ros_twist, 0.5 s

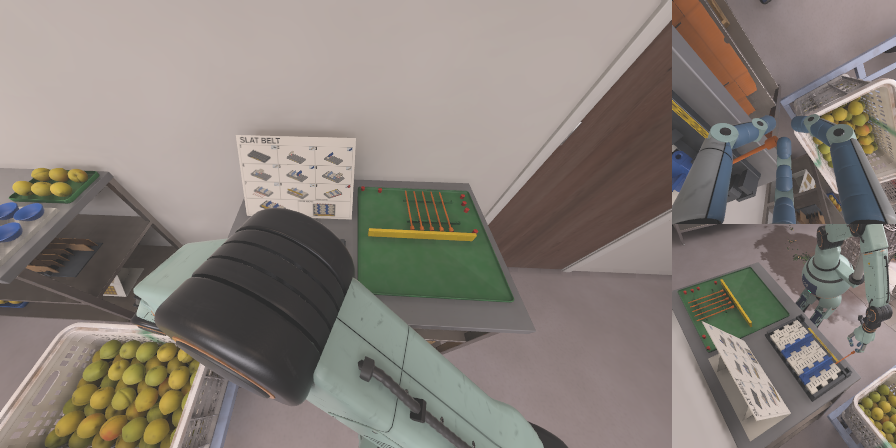R 156 512 848, 0 1 -100, -48 88 1, 21, tips 0 -19 147, 16 9 147, -16 9 147. Base. Head 2 53. Camera 47 213 1498, 61 2 -79, 4 -100 0

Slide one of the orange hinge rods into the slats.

twist: {linear: {x: 0.140, y: -0.001, z: -0.005}, angular: {x: 0.00, y: -0.01, z: 0.01}}
gripper: {position: 0.022}
thumb: {thumb_x: 0.000, thumb_y: 0.000, thumb_z: 0.000}
index: {index_x: 0.000, index_y: 0.000, index_z: 0.000}
middle: {middle_x: 0.000, middle_y: 0.000, middle_z: 0.000}
cmd_vel: {linear: {x: 0.000, y: 0.000}, angular: {z: 0.000}}
head: {pan: 0.00, tilt: 0.00}
